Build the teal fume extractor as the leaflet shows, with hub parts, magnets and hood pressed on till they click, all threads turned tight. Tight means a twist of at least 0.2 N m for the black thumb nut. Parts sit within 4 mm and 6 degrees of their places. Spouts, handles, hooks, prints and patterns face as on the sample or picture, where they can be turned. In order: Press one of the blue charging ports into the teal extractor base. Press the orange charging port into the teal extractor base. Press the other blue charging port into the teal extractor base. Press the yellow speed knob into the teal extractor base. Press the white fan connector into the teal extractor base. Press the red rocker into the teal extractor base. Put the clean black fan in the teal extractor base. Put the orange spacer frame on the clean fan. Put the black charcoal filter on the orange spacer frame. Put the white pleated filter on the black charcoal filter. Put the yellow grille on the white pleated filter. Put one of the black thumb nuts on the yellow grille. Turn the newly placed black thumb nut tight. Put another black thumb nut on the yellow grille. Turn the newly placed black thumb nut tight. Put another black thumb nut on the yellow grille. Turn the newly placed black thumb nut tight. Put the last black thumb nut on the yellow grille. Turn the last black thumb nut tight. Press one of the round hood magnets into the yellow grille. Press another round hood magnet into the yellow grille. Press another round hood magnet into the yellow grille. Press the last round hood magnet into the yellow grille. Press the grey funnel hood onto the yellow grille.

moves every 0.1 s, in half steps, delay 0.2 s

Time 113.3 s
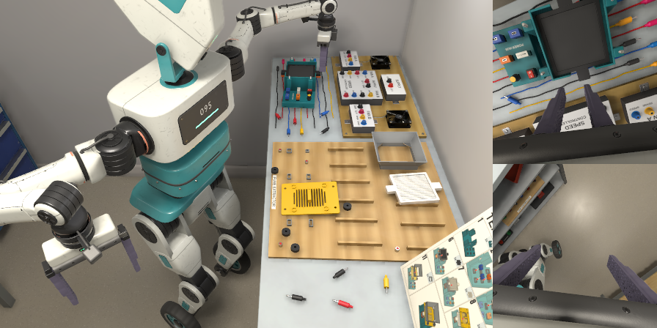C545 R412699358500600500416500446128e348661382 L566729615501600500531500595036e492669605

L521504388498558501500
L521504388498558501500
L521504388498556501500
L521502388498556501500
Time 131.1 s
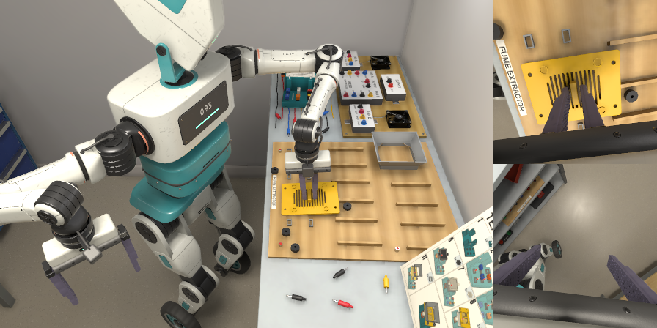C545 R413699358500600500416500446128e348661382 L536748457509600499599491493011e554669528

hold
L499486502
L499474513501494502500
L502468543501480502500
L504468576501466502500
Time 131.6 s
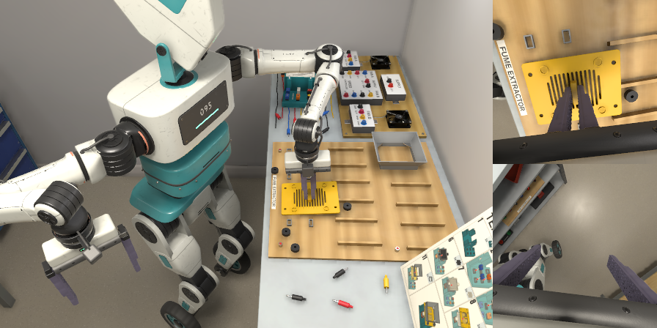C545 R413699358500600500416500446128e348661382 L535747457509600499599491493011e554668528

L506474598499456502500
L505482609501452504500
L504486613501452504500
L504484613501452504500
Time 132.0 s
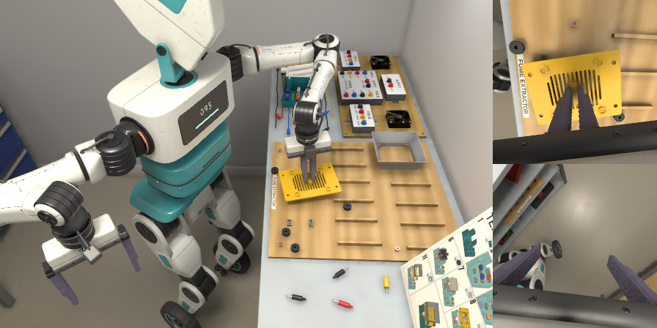C545 R413699358500600500416500446128e348661382 L536740471507600500598493516011e553666543

L504484613501454502500
L506486612501458502500
L506486612501460502500
L506484610501462502500
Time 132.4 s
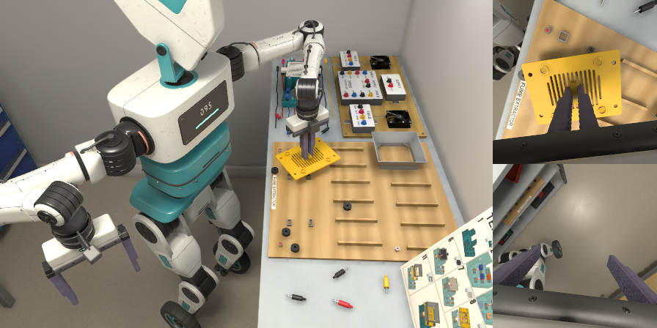C545 R413699358500600500416500446128e348661382 L537737496505600501586495550011e542666570

L506484610501464502500
L504486613501464502500
L506486612501466502500e382516562
L506486612501470502500e385522548
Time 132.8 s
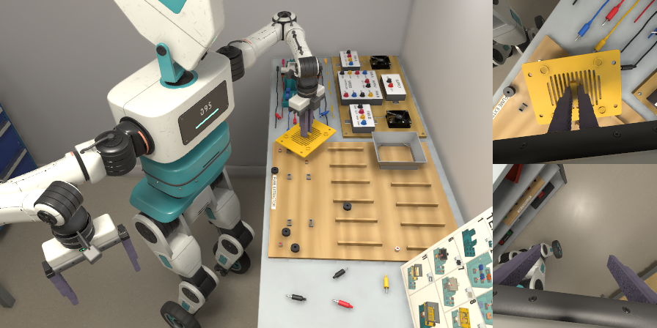C545 R413699358500600500416500446128e348661382 L538734520502600502569497573011e521668593

L506486612501472502500
L506486612500472500500
L506484612502474499500
L506486612502478499500
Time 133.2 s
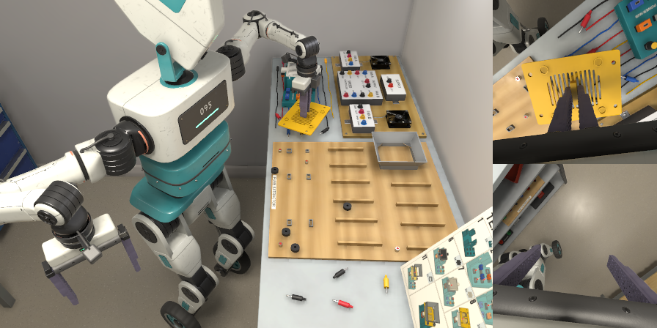C545 R413699358500600500416500446128e347660382 L540731545501600501549499587011e495671604

L506486612501480502500e437486503
Re501506498 L506486612501480502500
L508488612502482499500e456492500
L508490612502484499500e466494499
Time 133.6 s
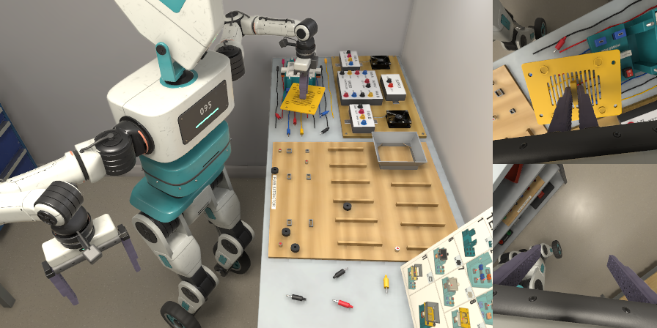C545 R413699358500600500416500446128e347660382 L541727569500600500533500594011e476671606

Re500502500 L508492612502486499500
L508494612500490500500e492494500
L508492612502492499500e498486501
L508490612502492499500e504486501
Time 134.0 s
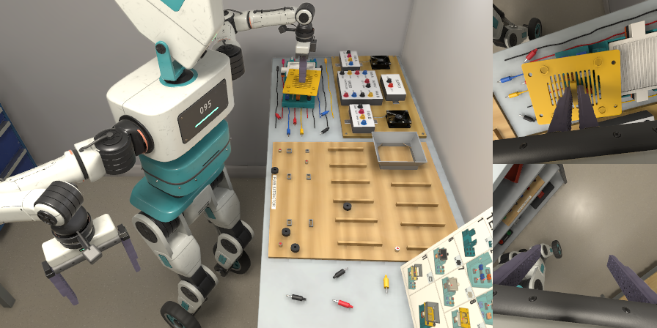C545 R412700358500600500416500446128e347660382 L542725594500600500521500598011e469671606

L506496606502494499500e517492502
L507500593e519498501
L507508562
L505514532502498499500
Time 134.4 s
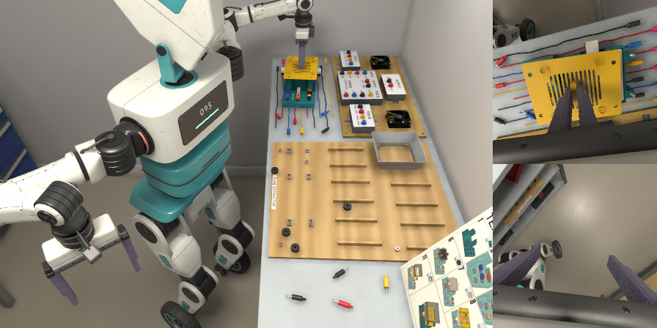C545 R413699358500600500416500446128e348661382 L543724618500600499515501599011e470669606

L504512513
L503504503502500499500
hold
hold
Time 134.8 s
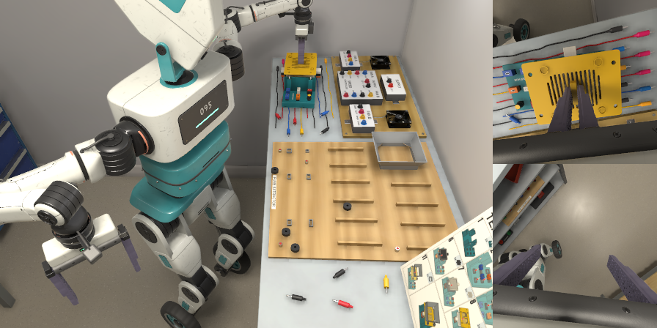C545 R413699358500600500416500446128e347660382 L544726628500600499514501599011e473669606

L502508499
L502518499500502500500
L502522499
L500520500
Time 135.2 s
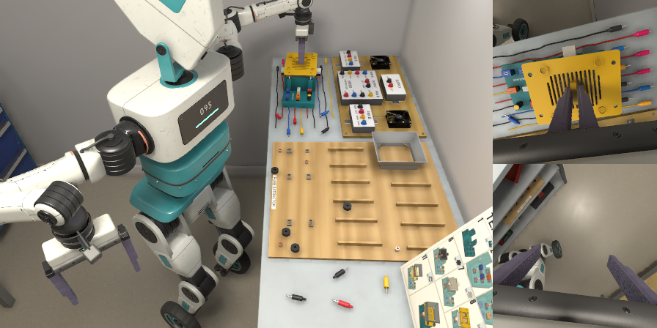C545 R413699358500600500416500446128e347660382 L544727628500600500514500599011e473669606

L499518498
L500516500
L500510500
L500504500
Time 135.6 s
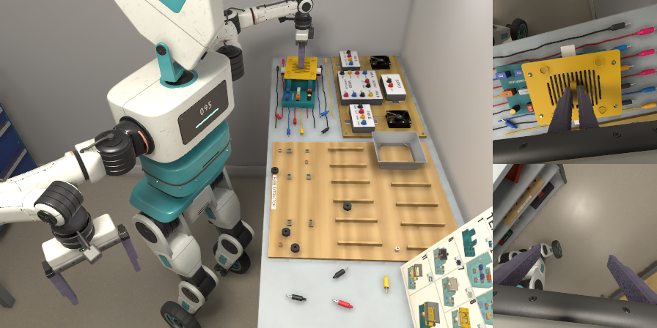C545 R413699358500600500416500446128e347660382 L544732627500600500515500599011e472670606

hold
hold
L500504500500500500511
hold
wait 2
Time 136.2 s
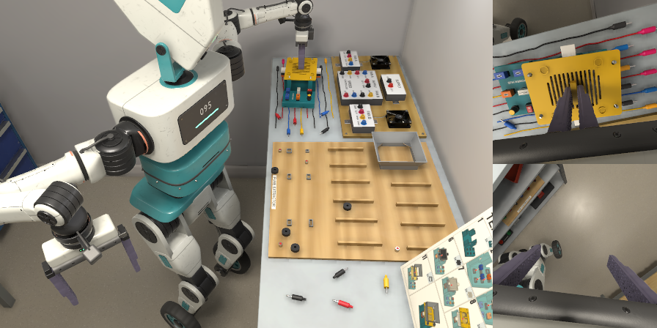C545 R412700358500600500416500446128e347660382 L544732627500600500515500599011e472671606

hold
L500500500
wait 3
L500486500
L499470498
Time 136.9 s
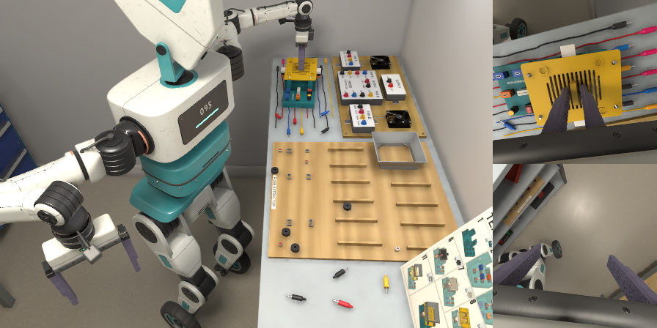C545 R413699358500600500416500446128e347660382 L544733627500600500515500599022e472671606

L502444491
Re500500500 L506428478500498500500e506470500
L513448442500494500500e502468499
L521478409500494500519e508478500
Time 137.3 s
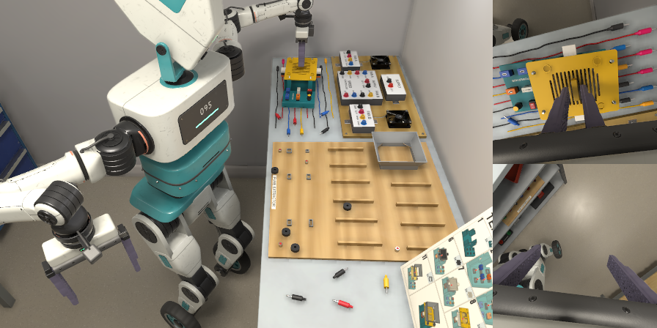C545 R413699358500600500416500446128e347660382 L544726627500600500515500599022e473669606

L520498393500492500500e508492500
L519506389498492501500e513502501
L513510391498492501500e519508501
L509512390498490501500
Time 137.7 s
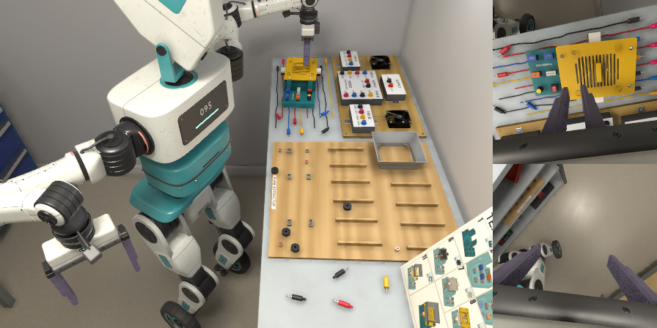C545 R413699358500600500416500446128e348661382 L548719610500600501510499599022e474664606

L505512389498490501500
L500510388498492501500
L496510389498492501500
L494510390498492501500e546502495
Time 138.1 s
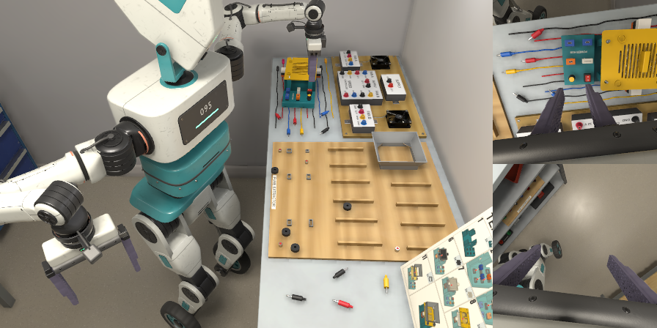C545 R413699358500600500416500446128e348661382 L550721586500600501503499600041e479664606

L492510390498490501500e554506493
L491510391498490501500e563504489
L489510391498492501500e569502485
L486512390498492499500e577502477
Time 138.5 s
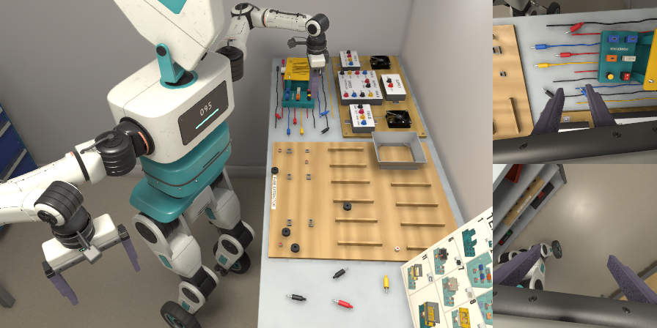C545 R413699358500600500416500446128e348661382 L549724561500600501497499600041e489664605

L486512390498490499500e585504468
L484510390498490501500e593508460
L484510390498490501500
L482510391498492501500
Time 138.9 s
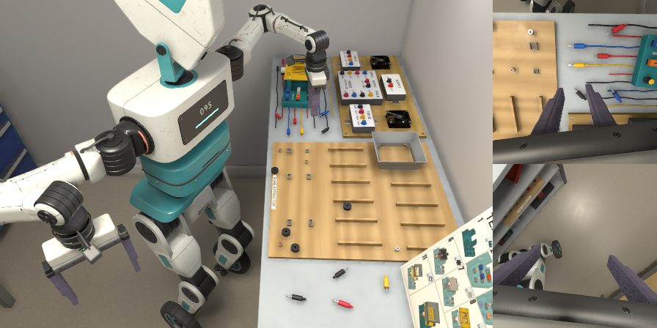C545 R413699358500600500416500446128e347660382 L546726537501600501491499600041e507665600

L482510391498492501500
L482510391498490501500
L482510391498490501500
L480510391498492501500e576506398
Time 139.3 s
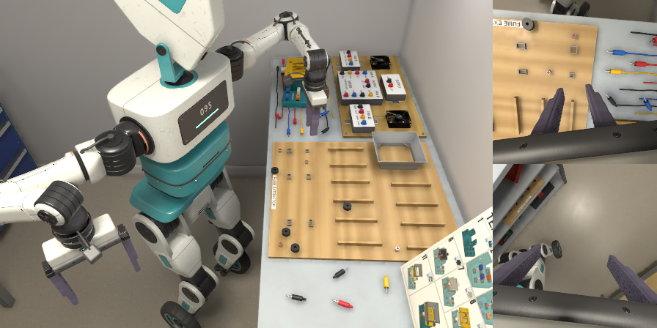C545 R413699358500600500416500446128e348661382 L542728513500600501484499599041e529668586

L480510391498492501500
L480510391498490501500
L478512392498490501500
L478512392498492499500
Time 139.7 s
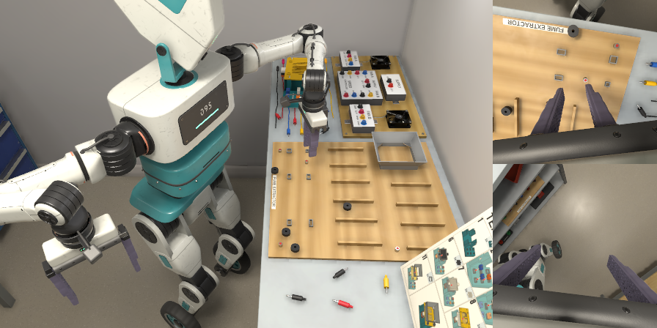C545 R413699358500600500416500446128e348661382 L538730489500600501477499597041e546670563

L477510392498492499500
L477510392498492501500
L476510390498492501500
L476510390498492501500e492502390
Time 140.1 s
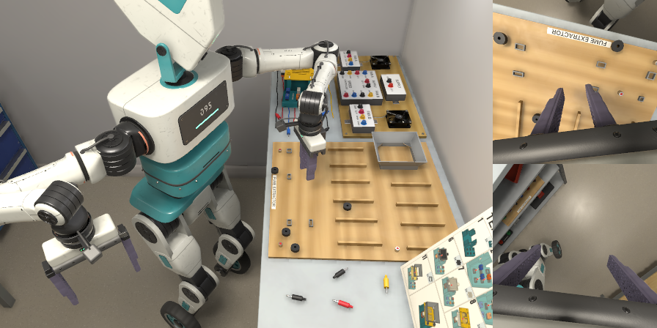C545 R413699358500600500416500446128e348661382 L533733466500600501471499596041e553672537

Re500498500 L477510392498492499500e485496394
L477510392498492499500
L475510393498492499500
L475510395498492501500
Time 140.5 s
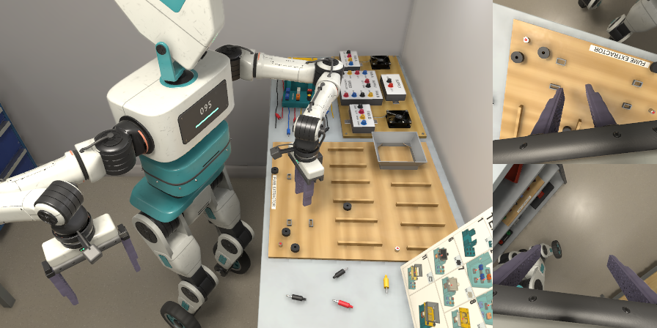C545 R413699358500600500416500446128e347660382 L528735442500600501464499593041e552673513

L477512401498492501500
L480514412498492499500
L488518441
L495520468498498499500
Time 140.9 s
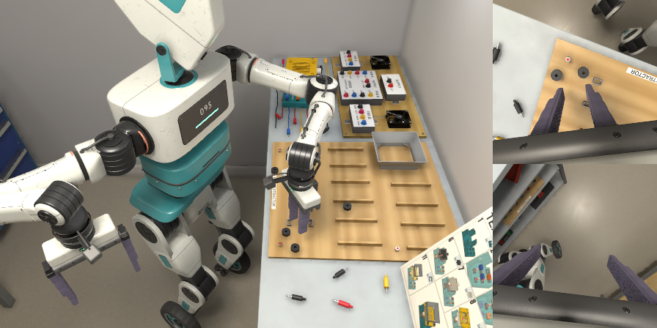C545 R413699358500600500416500446128e348661382 L522738419499600501458499591041e543674491

hold
L499504498
hold
hold
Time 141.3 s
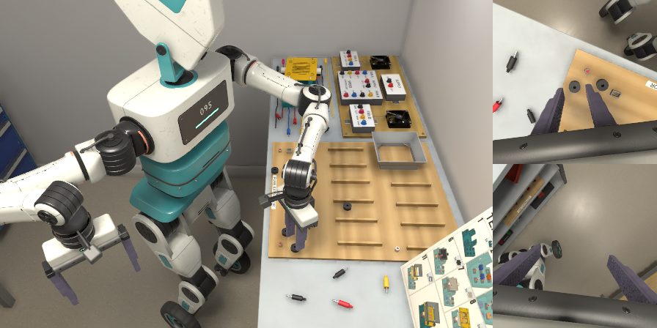C545 R413699358500600500416500446128e348661382 L520741410500600500456500590041e538676483

L502508499
L502518499
L500530500
L500536500
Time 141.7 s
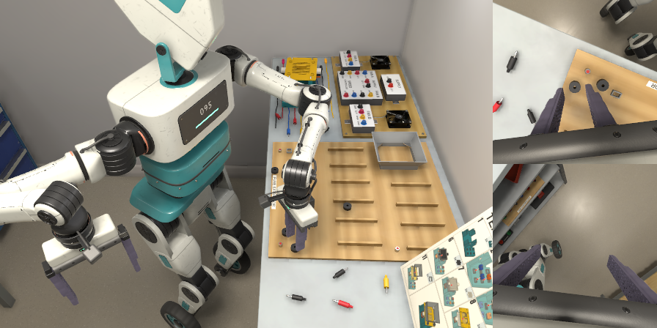C545 R413699358500600500416500446128e348661382 L520742410500600500456500590041e539676483

L500530500e498510501
L502518499e500502500
L502508499
hold
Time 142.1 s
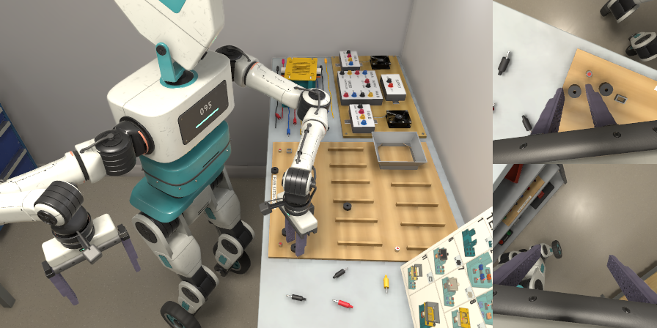C545 R413699358500600500416500446128e347660382 L520749410500600500456500590041e538679483

hold
L500500500500500500477
hold
hold
hold
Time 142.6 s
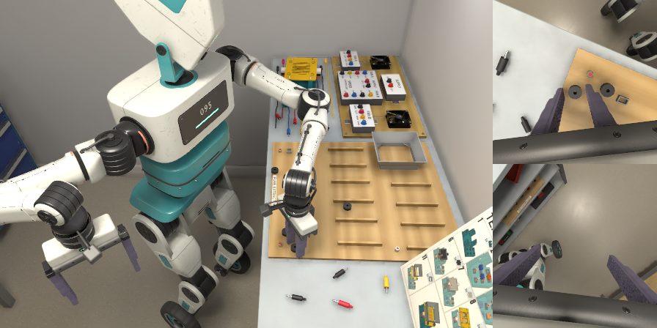C545 R413699358500600500416500446128e348661382 L520750410500600500456500590041e538679483

hold
hold
L500500500500500500493
L500500500500500500504
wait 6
L501486504
L503474512500496500500
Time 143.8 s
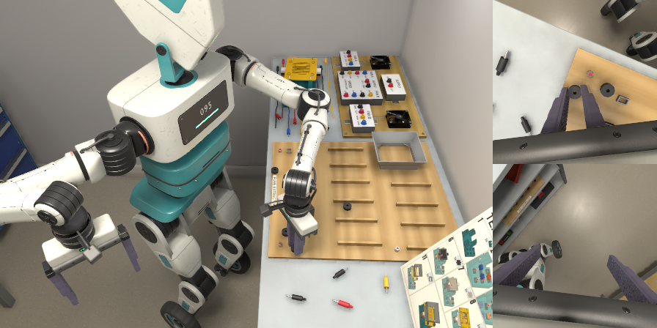C545 R413699358500600500416500446128e348661382 L520750410500600500456500590023e538679483

L511468540500488500500
L520470571501478502500
L527476592501472502500
L531482604502470501500e543494596
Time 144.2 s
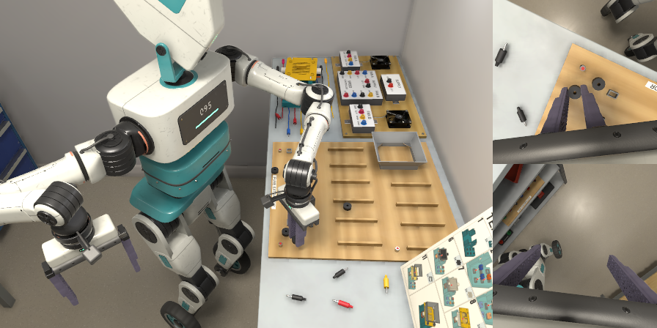C545 R412700358500600500416500446128e348661382 L522744416501600499451501587023e541678487

L532486607502468499500e539488603
L532486607502466499500
L530488608502466501500
L532486607502468501500
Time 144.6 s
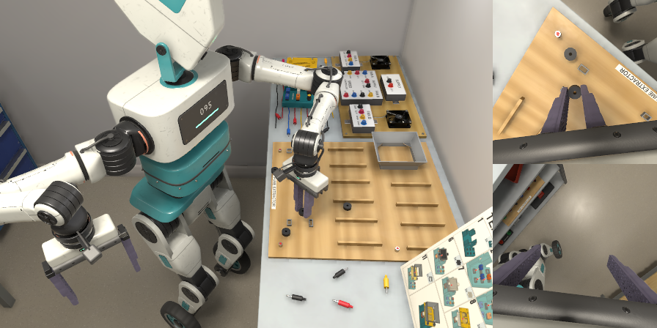C545 R413700358500600500416500446128e347661382 L529740439501600499432501573023e551676508

L532488609502468501500
L530486608502468501500
L530486608502468501500
L532486607502466499500e476482617
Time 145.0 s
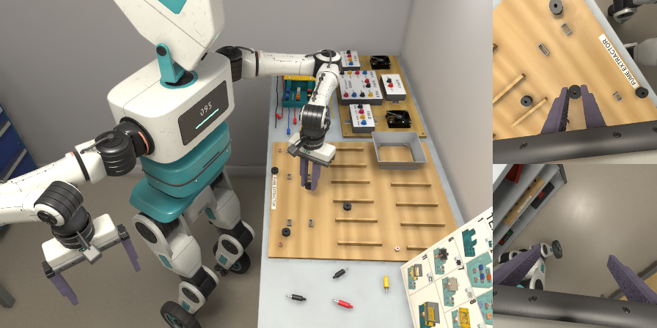C545 R413699358500600500416500446128e348661382 L536737462500600499416500554023e553675532

L532488607502466499500
L531488606500468500500
L531486606501468502500
L531486606502468501500
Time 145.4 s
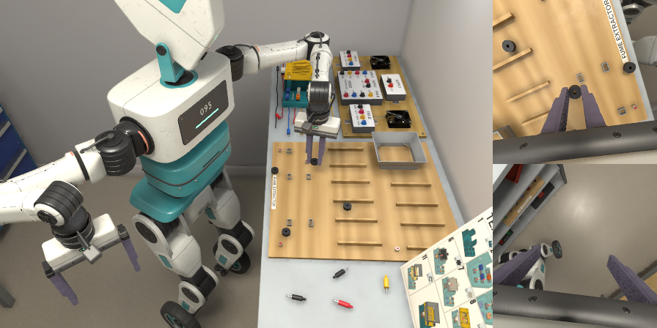C545 R413699358500600500416500446128e348661382 L542734486500600499405501532023e548672558

L532486607502468499500
L532486607502468499500
L531486606502468499500
L531488606502468499500
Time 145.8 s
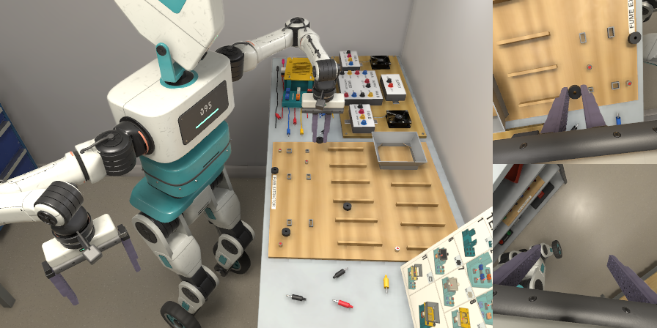C545 R413699358500600500416500446128e348661382 L549731509500600499400500507023e534669580

L532486607502468499500
L532486607501468502500
L531486606501468502500e439496535
L531486606502468499500
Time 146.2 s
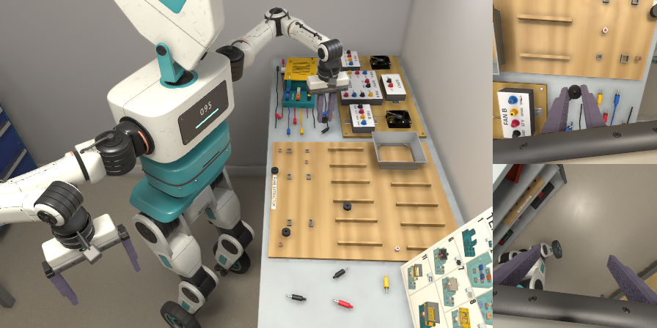C545 R413699358500600500416500446128e348661382 L556728532500600499401500483023e518666595

L531486606502468499500
L532486607502468499500
L532488607502468499500
L531488606502468499500
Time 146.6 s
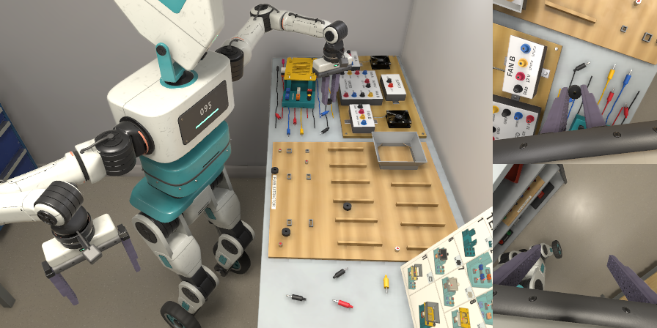C545 R413699358500600500416500446128e348661382 L563725556499600499409499459023e505664601

L530490600502470499500e488500503
L526494588502474499500e493508504
Re500498500 L518504559502482499500e496504501
L511512532501490498500
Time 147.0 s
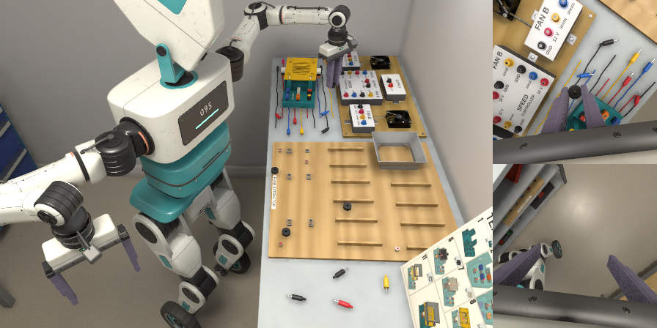C545 R413700358500600500416500446128e348661382 L569723578499600499421499439023e500663603

L504512513
hold
hold
hold
